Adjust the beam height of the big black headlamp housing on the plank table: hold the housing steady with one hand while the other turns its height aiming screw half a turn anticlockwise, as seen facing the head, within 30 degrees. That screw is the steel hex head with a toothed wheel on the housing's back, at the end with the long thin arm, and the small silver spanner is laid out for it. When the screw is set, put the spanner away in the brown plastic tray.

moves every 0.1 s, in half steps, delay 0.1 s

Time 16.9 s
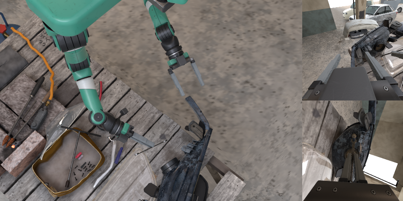C567 R504900368587537466538408498008e431846438 L543870416545541421413500451080e499841524

hold
hold
hold
R513508491503502494500 L507532495510500505480
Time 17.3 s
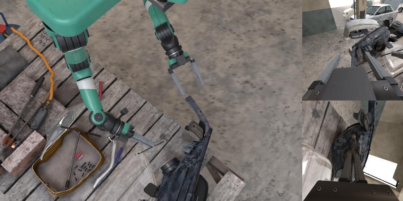C567 R504900368587536466538408498008e431846438 L544870417545541421413500451080e498841524

R528516482507504491500 L513564491517500508470
R539524473509506487500 L519592486525500512500
R541528472511506487500 L520600484527502514500
R537532473511508489500 L516602483529504517500
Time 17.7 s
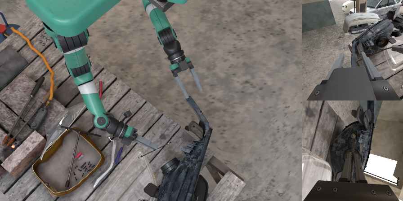C567 R509903365588532465532406493008e433847431 L546882415543552426413501451050e497843517

R534532475513508493500 L514598481527506516500
R524524482 L512580481521506512500
R513514491506504499500 L510562481511504507497
L510548483
